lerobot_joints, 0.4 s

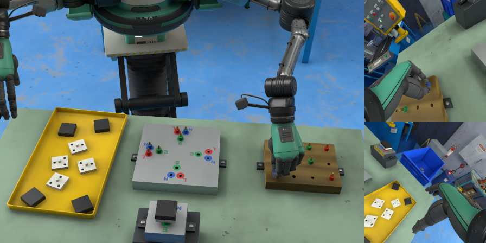R joints 97 69 -59 100 -103 88 -153, 539 -344 272, 0 0 -100, 100 0 0, 96, tips 15 -12 123, 21 106 124, 4 106 125, -13 107 122, -28 104 102. L joints 94 51 -91 80 67 -54 37, 660 278 46, -1 0 -100, -100 0 1, 1, tips 15 -35 124, 16 -57 125, 7 -44 71, -10 -41 63, -21 -39 57. Torso joints 229. Base. Camera 1456 -86 997, -73 11 -68, 15 99 0
{"right_j1.pos": 97.5, "right_j2.pos": 68.8, "right_j3.pos": -58.6, "right_j4.pos": 99.7, "right_j5.pos": -103.3, "right_j6.pos": 87.9, "right_j7.pos": -152.5, "right_grip.pos": 100, "right_thumb_x.pos": 15.0, "right_thumb_y.pos": -12.0, "right_thumb_z.pos": 123.1, "right_index_x.pos": 21.1, "right_index_y.pos": 105.6, "right_index_z.pos": 124.2, "right_middle_x.pos": 4.0, "right_middle_y.pos": 106.3, "right_middle_z.pos": 125.3, "right_ring_x.pos": -12.5, "right_ring_y.pos": 106.7, "right_ring_z.pos": 121.6, "right_little_x.pos": -28.1, "right_little_y.pos": 104.4, "right_little_z.pos": 102.2, "left_j1.pos": 93.8, "left_j2.pos": 50.8, "left_j3.pos": -90.8, "left_j4.pos": 80.3, "left_j5.pos": 66.9, "left_j6.pos": -54.4, "left_j7.pos": 36.9, "left_grip.pos": 1, "left_thumb_x.pos": 15.2, "left_thumb_y.pos": -34.8, "left_thumb_z.pos": 123.9, "left_index_x.pos": 15.9, "left_index_y.pos": -57.0, "left_index_z.pos": 125.2, "left_middle_x.pos": 6.6, "left_middle_y.pos": -43.7, "left_middle_z.pos": 71.3, "left_ring_x.pos": -10.0, "left_ring_y.pos": -40.5, "left_ring_z.pos": 63.1, "left_little_x.pos": -21.0, "left_little_y.pos": -38.9, "left_little_z.pos": 57.1, "t1.pos": 228.8, "forward.pos": 0.0, "left.pos": 0.0, "turn_left.pos": 0.0}

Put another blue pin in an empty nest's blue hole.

{"right_j1.pos": 97.8, "right_j2.pos": 68.7, "right_j3.pos": -58.4, "right_j4.pos": 99.6, "right_j5.pos": -103.3, "right_j6.pos": 88.3, "right_j7.pos": -152.6, "right_grip.pos": 100, "right_thumb_x.pos": 14.9, "right_thumb_y.pos": -12.0, "right_thumb_z.pos": 123.1, "right_index_x.pos": 21.1, "right_index_y.pos": 105.6, "right_index_z.pos": 124.3, "right_middle_x.pos": 3.9, "right_middle_y.pos": 106.3, "right_middle_z.pos": 125.3, "right_ring_x.pos": -12.6, "right_ring_y.pos": 106.7, "right_ring_z.pos": 121.6, "right_little_x.pos": -28.2, "right_little_y.pos": 104.3, "right_little_z.pos": 102.2, "left_j1.pos": 98.1, "left_j2.pos": 51.3, "left_j3.pos": -92.2, "left_j4.pos": 81.3, "left_j5.pos": 69.4, "left_j6.pos": -56.7, "left_j7.pos": 36.4, "left_grip.pos": 0, "left_thumb_x.pos": 16.6, "left_thumb_y.pos": -45.9, "left_thumb_z.pos": 120.6, "left_index_x.pos": 18.1, "left_index_y.pos": -45.8, "left_index_z.pos": 121.3, "left_middle_x.pos": 6.6, "left_middle_y.pos": -43.8, "left_middle_z.pos": 67.4, "left_ring_x.pos": -10.0, "left_ring_y.pos": -40.5, "left_ring_z.pos": 59.6, "left_little_x.pos": -21.0, "left_little_y.pos": -39.6, "left_little_z.pos": 53.7, "t1.pos": 226.8, "forward.pos": 0.0, "left.pos": 0.0, "turn_left.pos": 0.0}
